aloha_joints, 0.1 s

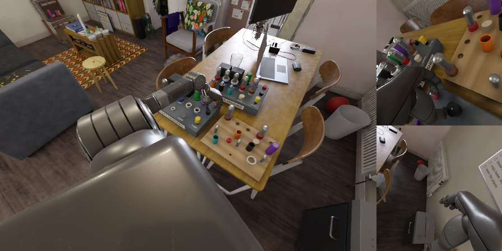R joints 114 38 -75 77 -102 94 -143, 554 -227 1336, 0 0 -100, 100 0 0, 96, tips 15 -12 123, 21 106 124, 4 106 125, -13 107 122, -28 104 102. L joints 5 47 2 84 62 -59 -27, 444 465 832, 0 0 -100, -96 30 0, 36, tips 11 -20 124, 24 -71 126, 6 -71 125, -10 -40 66, -22 -39 59. Torso joints 370. Base. Head 58 54. Camera 31 64 1452, 31 49 -82, 85 -53 0
[0.084, 0.820, 0.040, 1.468, 1.088, -1.024, -0.477, 0.38, 0.011, -0.020, 0.124, 0.024, -0.071, 0.126, 0.006, -0.071, 0.125, -0.010, -0.040, 0.066, -0.022, -0.039, 0.059, 1.989, 0.663, -1.310, 1.338, -1.777, 1.641, -2.498, 1.00, 0.015, -0.012, 0.123, 0.021, 0.106, 0.124, 0.004, 0.106, 0.125, -0.013, 0.107, 0.122, -0.028, 0.104, 0.102, 0.370, 0.000, 0.000, 0.000, 1.008, 0.950]

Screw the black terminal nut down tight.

[0.071, 0.803, 0.026, 1.525, 1.043, -1.024, -0.413, 0.31, 0.016, -0.026, 0.124, 0.024, -0.071, 0.126, 0.006, -0.071, 0.125, -0.010, -0.040, 0.066, -0.021, -0.039, 0.059, 1.989, 0.665, -1.309, 1.340, -1.776, 1.641, -2.498, 1.00, 0.015, -0.012, 0.123, 0.021, 0.106, 0.124, 0.004, 0.106, 0.125, -0.013, 0.107, 0.122, -0.028, 0.104, 0.102, 0.370, 0.000, 0.000, 0.000, 1.008, 0.950]
